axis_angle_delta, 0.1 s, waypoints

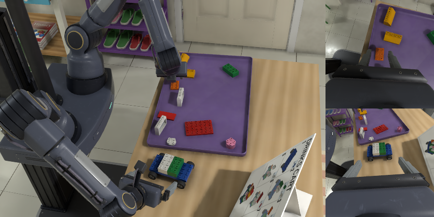R 449 -308 120, 15 81 -57, 98 -19 0, 110. L 392 215 61, -9 57 -82, 99 15 0, 50. Base. Camera 691 -958 1093, -21 68 -71, 97 22 -7

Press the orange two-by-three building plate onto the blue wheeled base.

right position: 0.0 0.0 0.0
left position: 0.2 0.0 -0.9; rotation: 0.61 -0.03 -0.79 0.5
base: 0.0 0.0 0.0
